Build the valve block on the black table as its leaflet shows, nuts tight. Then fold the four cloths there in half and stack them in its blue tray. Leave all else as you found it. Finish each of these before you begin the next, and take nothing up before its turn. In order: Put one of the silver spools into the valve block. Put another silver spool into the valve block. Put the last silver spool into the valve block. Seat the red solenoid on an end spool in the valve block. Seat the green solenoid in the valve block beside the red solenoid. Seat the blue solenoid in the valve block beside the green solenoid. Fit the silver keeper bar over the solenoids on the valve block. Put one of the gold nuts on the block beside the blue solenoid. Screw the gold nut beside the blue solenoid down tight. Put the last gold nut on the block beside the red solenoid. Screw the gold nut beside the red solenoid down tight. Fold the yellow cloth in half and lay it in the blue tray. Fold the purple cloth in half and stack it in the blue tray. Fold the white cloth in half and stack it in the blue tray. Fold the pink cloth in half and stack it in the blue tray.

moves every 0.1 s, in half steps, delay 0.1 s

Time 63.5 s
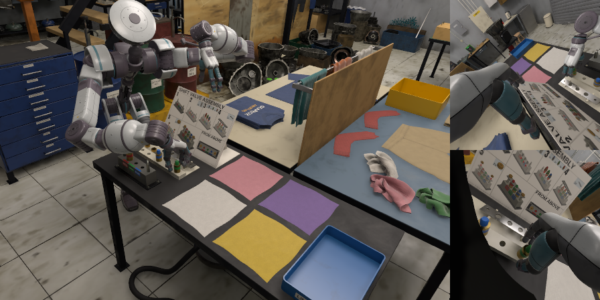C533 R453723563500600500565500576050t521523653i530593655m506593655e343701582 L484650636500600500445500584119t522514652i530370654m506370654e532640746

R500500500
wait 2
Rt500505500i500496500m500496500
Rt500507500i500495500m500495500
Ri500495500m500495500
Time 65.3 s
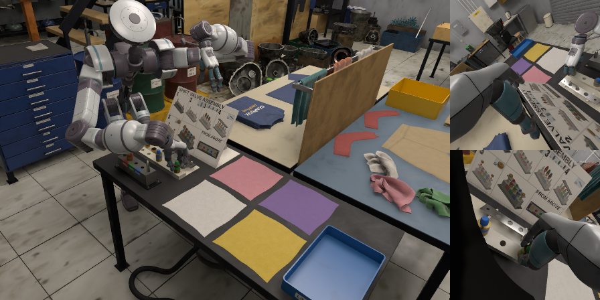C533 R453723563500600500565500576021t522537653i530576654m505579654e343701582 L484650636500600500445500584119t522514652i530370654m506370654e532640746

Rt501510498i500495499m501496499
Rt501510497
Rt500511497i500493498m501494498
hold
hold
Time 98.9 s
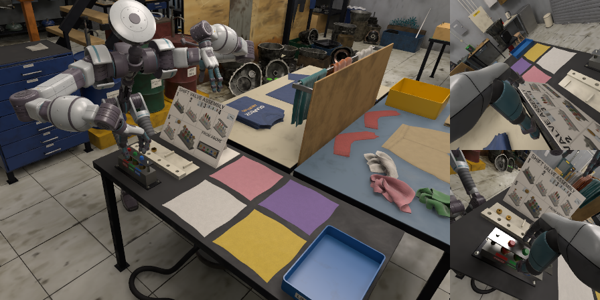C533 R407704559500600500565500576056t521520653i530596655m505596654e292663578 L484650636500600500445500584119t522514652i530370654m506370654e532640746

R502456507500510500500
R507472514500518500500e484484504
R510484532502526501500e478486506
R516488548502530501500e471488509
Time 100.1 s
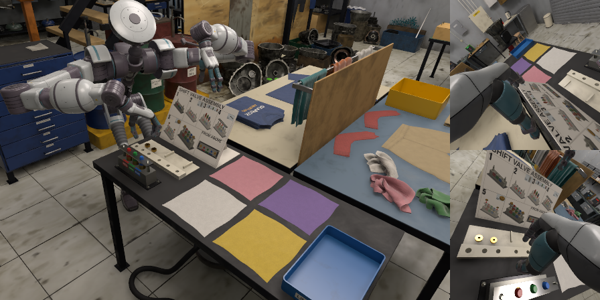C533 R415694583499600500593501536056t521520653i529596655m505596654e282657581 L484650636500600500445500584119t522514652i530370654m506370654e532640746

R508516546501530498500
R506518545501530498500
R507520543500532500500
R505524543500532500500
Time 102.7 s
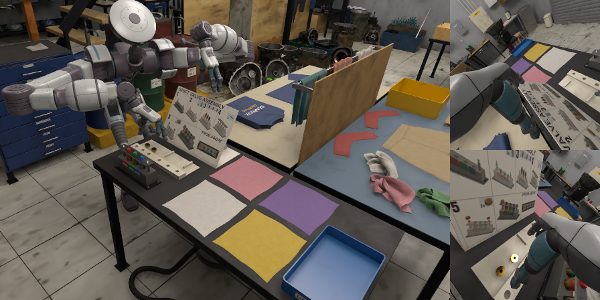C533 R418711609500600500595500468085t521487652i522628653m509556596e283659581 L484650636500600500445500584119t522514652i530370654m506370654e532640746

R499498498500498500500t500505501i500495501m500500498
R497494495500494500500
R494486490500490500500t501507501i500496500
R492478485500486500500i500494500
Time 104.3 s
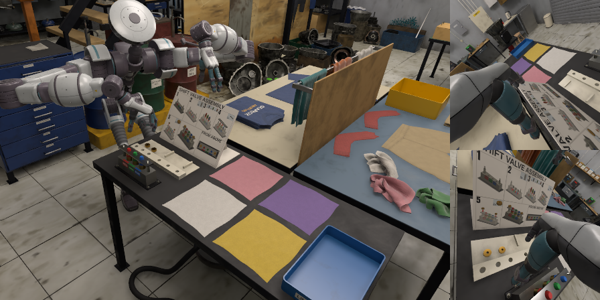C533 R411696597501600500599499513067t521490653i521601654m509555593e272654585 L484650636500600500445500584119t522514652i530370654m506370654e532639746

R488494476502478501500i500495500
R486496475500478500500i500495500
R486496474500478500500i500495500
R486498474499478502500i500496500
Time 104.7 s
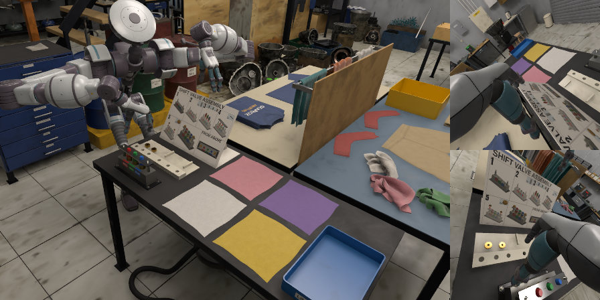C533 R408694592501600500596499529064t521490653i521595654m509554593e272655585 L484650636500600500445500584119t522514652i530370654m506370654e532639746

R486500474499478502500i500496500
R487502472500478500500i500496500e505502497
R486502469500478500500i500496500e509500496
R486500469499478502500i500496500e507500496
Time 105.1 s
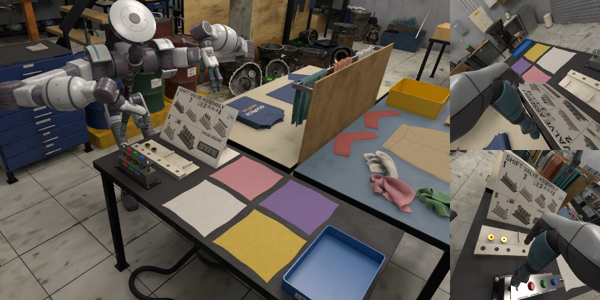C533 R405694586501600500590499543062t521490653i522590655m509554593e273656585 L484650636500600500445500584119t522514652i530370654m506370654e532639746

R485498471499478502500i500496500
R486500469500478500500i500496500
R486502469502478501500i500496500
R485502471501476502500i500496500
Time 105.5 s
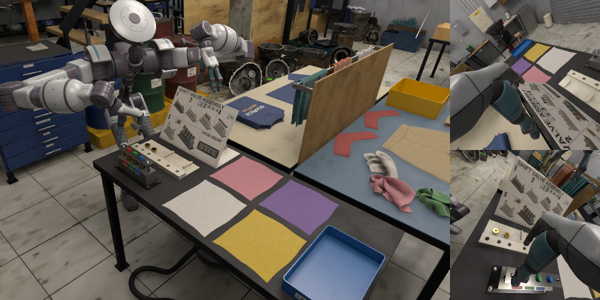C533 R402694580501600500582499557059t521490653i522585655m509554593e274657584 L484650636500600500445500584119t522514652i530370654m506370654e532639746

R484502473499476502500i500496500
R486500474499478502500i500495500
R484500475499480502500i501495500
R485502477499480502500i501495500
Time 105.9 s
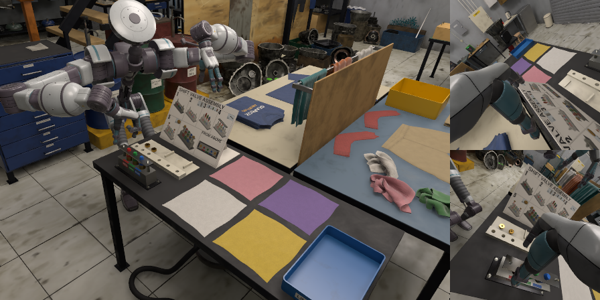C533 R398694575501600500572499570057t521490653i523580655m509554593e277658583 L484650636500600500445500584119t522514652i530370654m506370654e532639746

R486516482i501495500e502500499
R490528485500494500500i500496500e500502500
R490528489i500495500
R493520494t500503501i500499500
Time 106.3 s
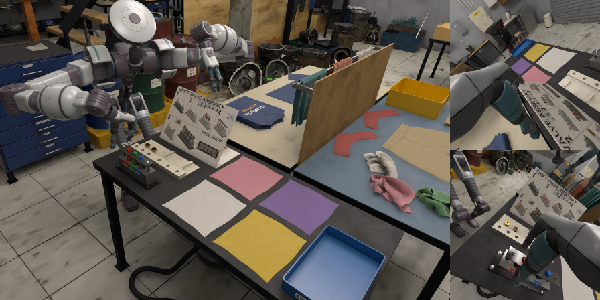C533 R396697571500600500565499576054t521490653i524574655m509554593e278659583 L484650636500600500445500584119t522514652i530370654m506370654e532640746

R497510497t500507502i501496499m500500498
R500504500t500503500i500498500m500500501
Rt500502499m500500501
Rt500500499m500500501
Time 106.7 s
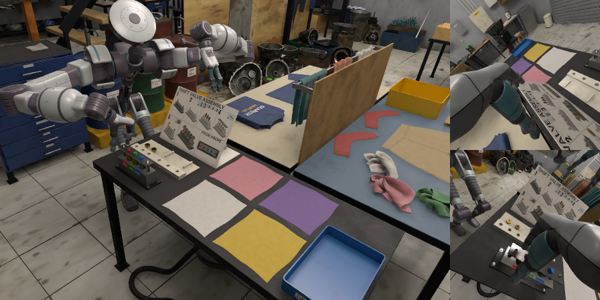C533 R395700570500600500565499576047t521495654i525570654m509554592e278660583 L483650636500600500445500584119t522514652i530370654m506370654e532640746

Rt500503499
Rt500505500
hold
Rt500506500
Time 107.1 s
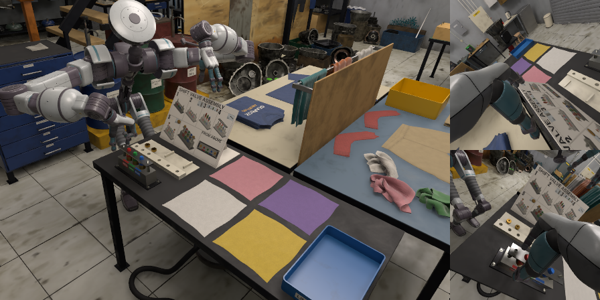C533 R395700570500600500565500576043t522499653i524570655m509554593e278660583 L484650636500600500445500584119t522514652i530370654m506370654e532640746

Rt500506500
Rt500506500
Rt500507500
Rt500508500
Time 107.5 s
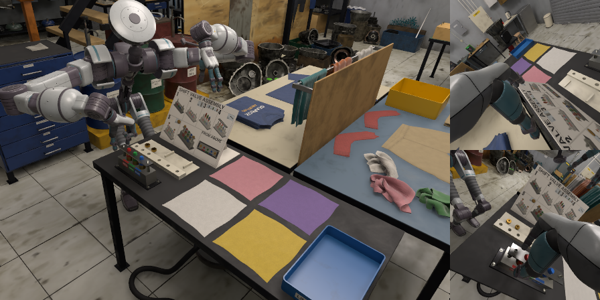C533 R395700570500600500565500576036t522506653i524570655m509554593e278660583 L484650636500600500445500584119t522514652i530370654m506370654e532640746

Rt500508500
Rt500508500
Rt499509500
Rt499509500
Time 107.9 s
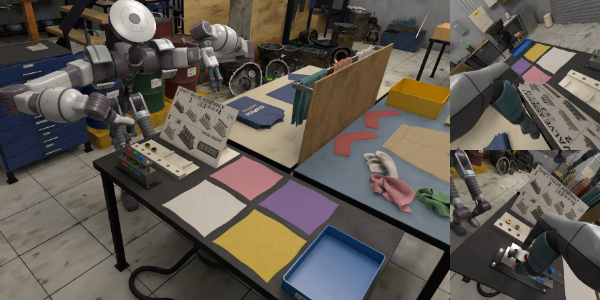C533 R395700570500600500565500576026t522516653i524570655m509554593e278660583 L484650636500600500445500584119t522514652i530370654m506370654e532640746

Rt500509500
Rt500508500
Rt500508500
Rt500507500
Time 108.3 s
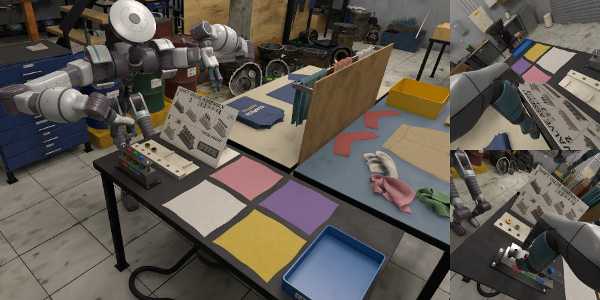C533 R395700570500600500565500576016t521526653i524570655m509554593e278660583 L484650636500600500445500584119t522514652i530370654m506370654e532640746

Rt500507500
Rt500507500
Rt500507500
Rt500506500
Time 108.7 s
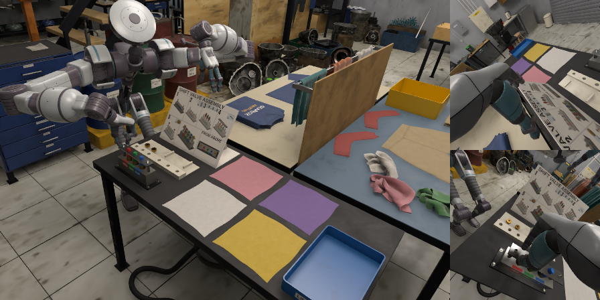C533 R395700570500600500565500576007t522535653i524570655m509554593e278660583 L484650636500600500445500584119t522514652i530370654m506370654e532640746

Rt500506500
Rt500506500
Rt500506500
Rt500503499i501497499
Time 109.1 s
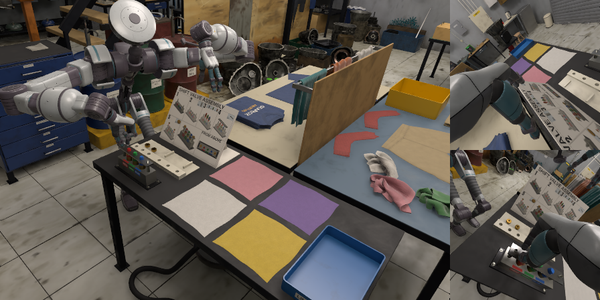C533 R395700570500600500565500576000t522542654i524570655m509554593e278660583 L484650636500600500445500584119t522514652i530370654m506370654e532640746

Rt500501500i500501500
Rt500501500i500501500
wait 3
R500504500
R502508501
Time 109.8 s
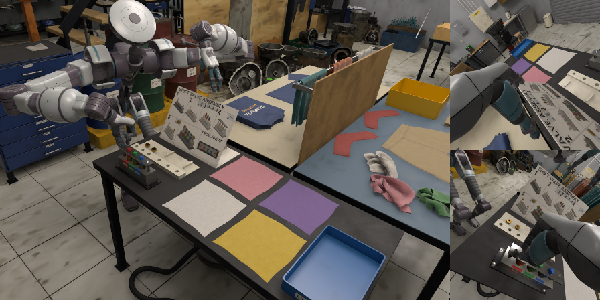C533 R395700570500600500565500576000t522545653i524571655m509554593e278660583 L484650636500600500445500584119t522514652i530370654m506370654e532640746

R502510501
R502510501
R500510500
R500508500
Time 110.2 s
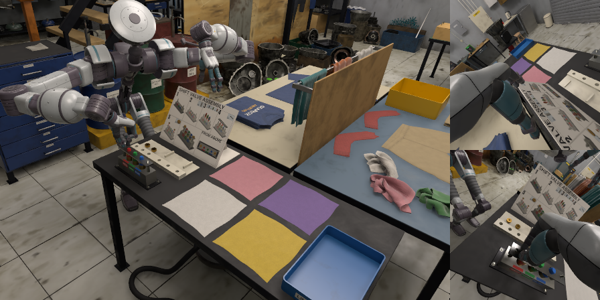C533 R395702570500600500565500576000t522545653i524571655m509554593e278660583 L484650636500600500445500584119t522514652i530370654m506370654e532640746

R500506500
R500506500
R500508500t499501500
R500510500
R501500498
hold
R500502500
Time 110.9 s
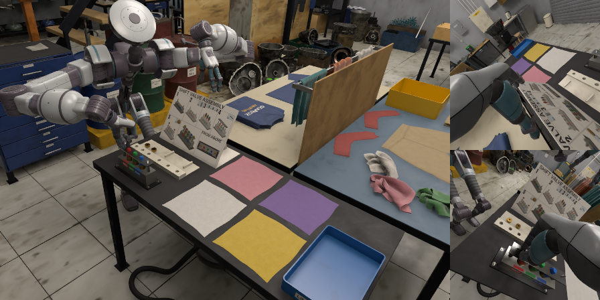C533 R395702570500600500565500576000t521546653i524570655m509554593e278661583 L483650636500600500445500584119t522514652i530370654m506370654e532640746

hold
hold
Rt501500500
hold
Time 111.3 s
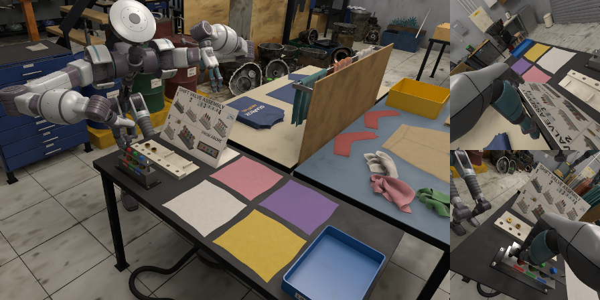C533 R395702570500600500565500576000t521546653i524570655m509554593e278661583 L484650636500600500445500584119t522514652i530370654m506370654e532640746

Ri500500501
hold
R500504500t501499500
hold
R499504498
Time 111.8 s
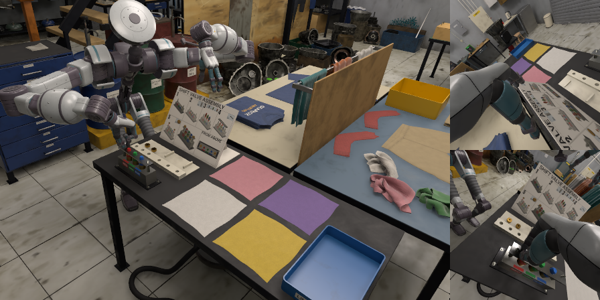C533 R395702570500600500565500576000t521546653i524570656m509554593e278661583 L484650636500600500445500584119t522514652i530370654m506370654e532640746

hold
hold
Ri500500499
R498502499
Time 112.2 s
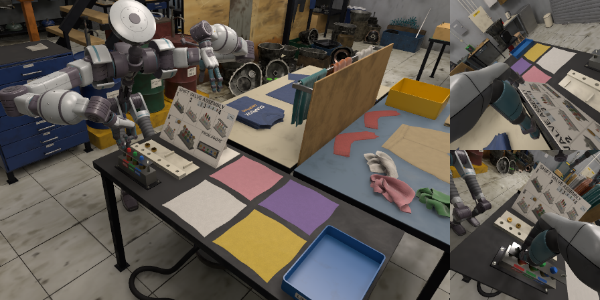C533 R395703570500600500565500576000t522545653i524570656m509554593e278661583 L484650636500600500445500584119t522514652i530370654m506370654e532640746

R499504498
R499506498
hold
R500504500
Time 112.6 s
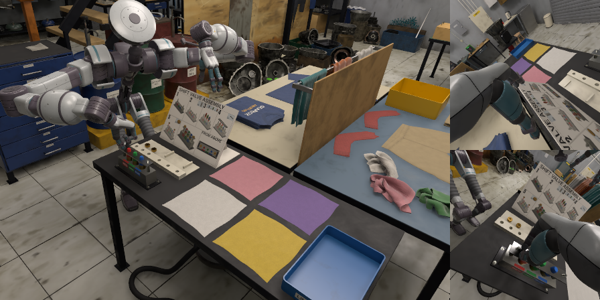C533 R395703569500600500565499576000t522545653i525570655m509554593e277661583 L484650636500600500445500584119t522514652i530370654m506370654e532640746

R500506500
Ri500501501
Rt500501500
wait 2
Ri499502500
R500502500t500498500i499505500
R500492500t499494500i498509500
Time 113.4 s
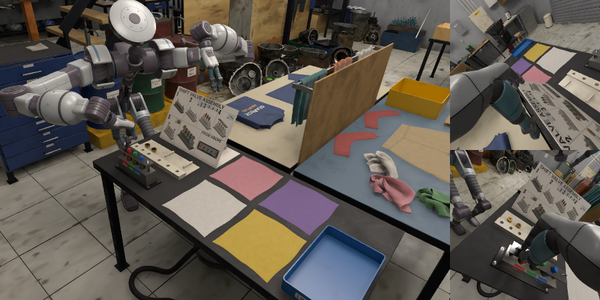C533 R395703570501600500565499576000t522546653i525569655m509554593e277662583 L483650636500600500445500584119t522514652i530370654m506370654e532640746

R500478500t500490500i498513500
R500462500500502500500t500489500i498512500
R503460505500508500500t500489500i499509500
R507474514499520502500t500490500i499507500
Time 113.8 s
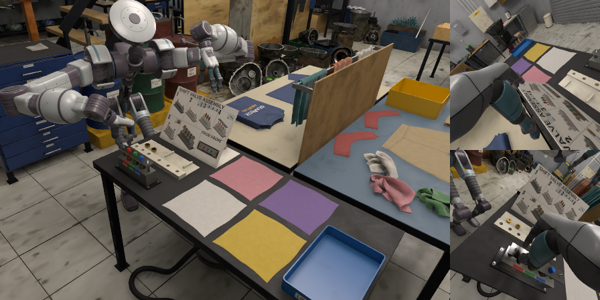C533 R395700569500600500565499576011t521537653i523582655m509554593e278661583 L484650636500600500445500584119t522514652i530370654m506370654e532640746

R514492526499530502500
R521498539500534500500e474490512
R526498549501534498500e481488509
R530498558499534498500e481490509
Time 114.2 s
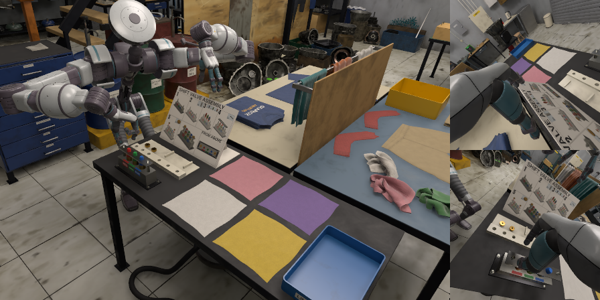C533 R397696574499600500578501563024t521527653i522588655m509554593e275659584 L484650636500600500445500584119t522514652i530370654m506370654e532640746

R531500560498534499500e486492507
R530500558501534498500
R529500553501534498500
R526502549501534498500
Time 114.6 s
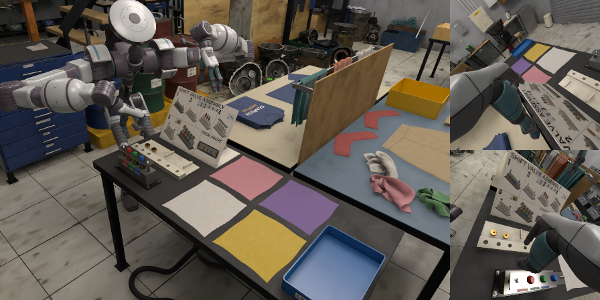C533 R404696585499600500590501543024t521527653i522589655m509554593e272657585 L484650636500600500445500584119t522514652i530370654m506370654e532639746

R527506545501532498500
R525512544501532498500
R527518547501534498500e509494496
R527524547498534499500e512492493
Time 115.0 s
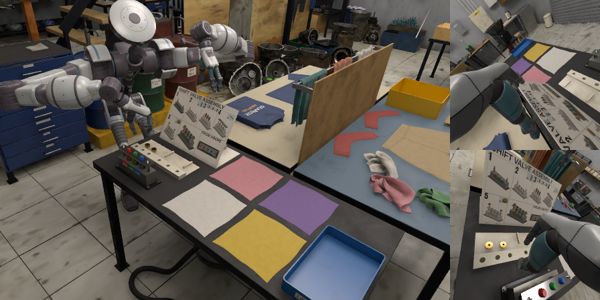C533 R408697593499600500597501524024t521527653i522589655m509554593e273656585 L483650636500600500445500584119t522514652i530370654m506370654e532639746

R525528544498534499500e521494491
R525532540498534499500
R522538535501534498500
R517542529501532498500
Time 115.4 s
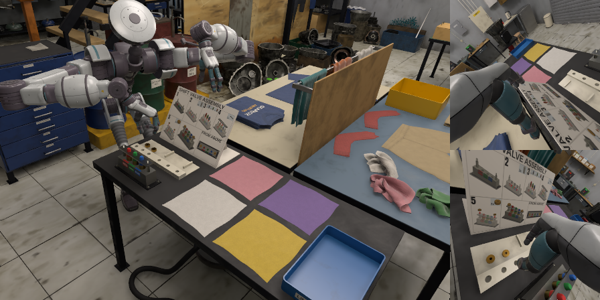C533 R414703603499600500600501497024t521527653i522589655m509554593e277655583 L484650636500600500445500584119t522514652i530370654m506370654e532639746

R514544525501532498500
R510544517498530499500
R506550510498526499500e519518493
R501556504e507520498
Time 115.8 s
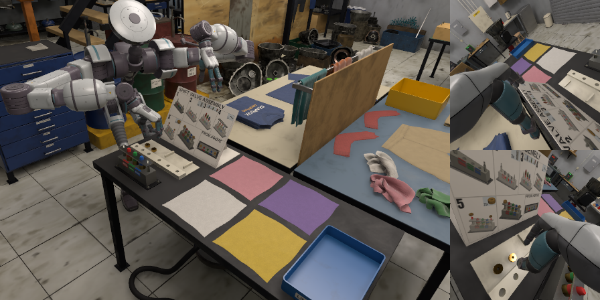C533 R417711608499600500597501474024t521527653i522589655m509554593e282658581 L484650636500600500445500584119t522514652i530370654m506370654e532639746

R499558502
R498544499
R500528500
R500512500
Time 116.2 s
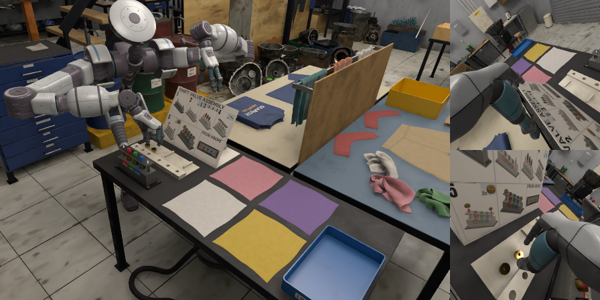C533 R418722609499600500595501469024t521527653i522589655m509554593e283663581 L483650636500600500445500584119t522514652i530370654m506370654e532639746

hold
hold
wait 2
R499504498
R499510498501502498500
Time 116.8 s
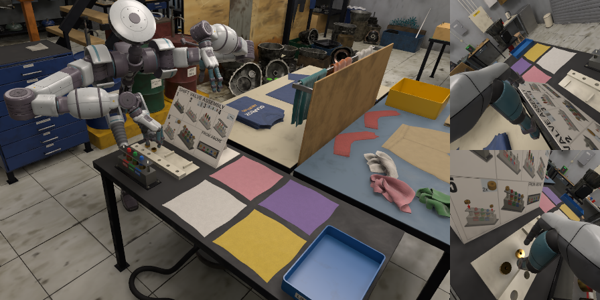C533 R418724609499600500595500469024t521527653i522589655m509554593e283664581 L484650636500600500445500584119t522514652i530370654m506370654e532639746

R500512500
R500512500
R500512500
R500512500
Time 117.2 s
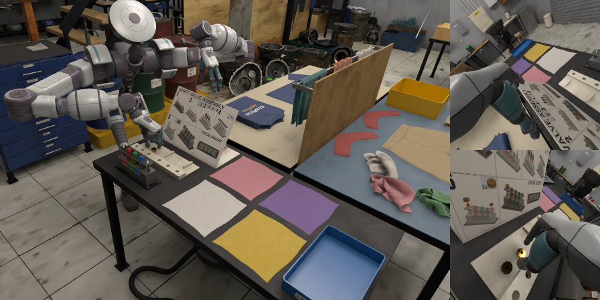C533 R418726609500600500595500468024t521527653i522589655m509554593e283665581 L483650636500600500445500584119t522514652i530370654m506370654e532639746

R500512500
R500510500
R500508500
R500506500
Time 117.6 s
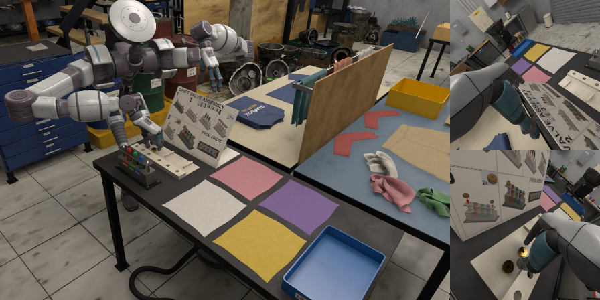C533 R418728609500600500595500468024t521527653i522589655m509554593e283666581 L484650636500600500445500584119t522514652i530370654m506370654e532639746

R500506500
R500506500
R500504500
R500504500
